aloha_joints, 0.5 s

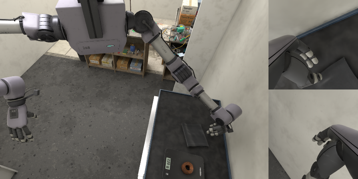R joints -25 105 129 -136 40 -109, 378 -353 259, 0 0 -100, 100 0 0, 96, tips 15 -12 123, 26 105 124, 5 106 125, -16 106 122, -40 102 103. L joints 29 37 43 31 -78 57, 442 610 47, -6 -57 -82, -10 -82 57, 24, tips 15 -27 125, 22 -66 126, 5 -65 126, -12 -64 122, -32 -65 110. Torso joints 709. Base. Camera 752 89 928, -63 9 -77, 14 99 0
[0.499, 0.651, 0.754, 0.538, -1.365, 0.996, 0.25, 0.015, -0.027, 0.125, 0.022, -0.066, 0.126, 0.005, -0.065, 0.126, -0.012, -0.064, 0.122, -0.032, -0.065, 0.110, -0.441, 1.835, 2.255, -2.373, 0.703, -1.910, 1.00, 0.015, -0.012, 0.123, 0.026, 0.105, 0.124, 0.005, 0.106, 0.125, -0.016, 0.106, 0.122, -0.040, 0.102, 0.103, 0.709, 0.000, 0.000, 0.000]

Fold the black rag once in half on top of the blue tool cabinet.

[0.268, 0.737, 1.267, 0.431, -1.513, 1.255, 0.22, 0.015, -0.030, 0.124, 0.022, -0.065, 0.126, 0.005, -0.065, 0.126, -0.013, -0.065, 0.122, -0.032, -0.066, 0.110, -0.446, 1.846, 2.256, -2.378, 0.697, -1.896, 1.00, 0.015, -0.012, 0.123, 0.026, 0.105, 0.124, 0.005, 0.106, 0.125, -0.016, 0.106, 0.122, -0.040, 0.102, 0.103, 0.709, 0.000, 0.000, 0.000]
